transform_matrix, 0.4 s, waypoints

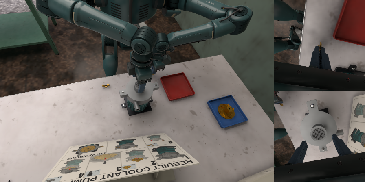R 478 19 201, 0 -1 -100, 97 22 0, 68. L 307 129 44, -1 0 -100, 97 23 0, 3. Base. Camera 808 -43 705, -49 9 -86, 6 100 7
right matrix: -0.225 0.974 0.003 0.478 0.974 0.225 -0.005 0.019 -0.006 0.001 -1.000 0.201; gripper: 0.068
left matrix: -0.226 0.974 -0.005 0.307 0.974 0.226 0.003 0.129 0.004 -0.005 -1.000 0.044; gripper: 0.003
base: 0.000 0.000 0.000

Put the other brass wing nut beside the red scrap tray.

right matrix: -0.225 0.974 0.006 0.477 0.974 0.225 -0.003 0.032 -0.004 0.005 -1.000 0.163
left matrix: -0.224 0.975 -0.004 0.307 0.975 0.224 0.002 0.129 0.003 -0.004 -1.000 0.023; gripper: 0.000
